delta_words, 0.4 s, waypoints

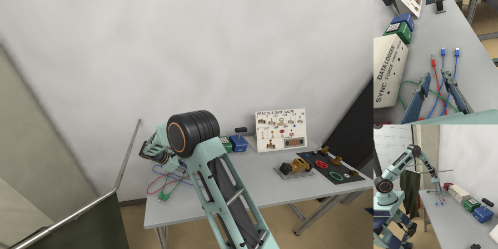R 15 588 473, 67 72 20, 29 0 -96, 34. Base. Camera 656, 0 52 86, 100 0 0

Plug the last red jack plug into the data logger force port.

R right 61 down 33 away 23 ccw 1 B500500500
